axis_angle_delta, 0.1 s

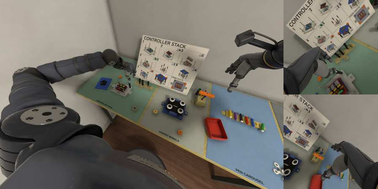R 523 -158 1093, 0 0 -100, 100 0 0, 96, tips 15 -12 123, 21 106 124, 4 106 125, -13 107 122, -28 104 102. L 507 309 917, 1 -1 -100, -97 22 -1, 11, tips 15 -28 124, 15 -65 125, 7 -44 66, -10 -42 59, -22 -41 54. Head 27 53. Camera 115 34 1361, 53 27 -80, 45 -89 0

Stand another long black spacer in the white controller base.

right position: 0.1 0.0 0.0; rotation: 0.26 0.89 0.37 0.1
left position: 3.3 -2.1 0.8; rotation: 0.16 0.05 0.99 2.0; gripper: 1.2; thumb: 0.0 0.0 0.0; index: 0.0 -0.1 0.0; middle: 0.0 0.1 0.5; ring: 0.0 0.1 0.5; little: 0.1 0.2 0.4
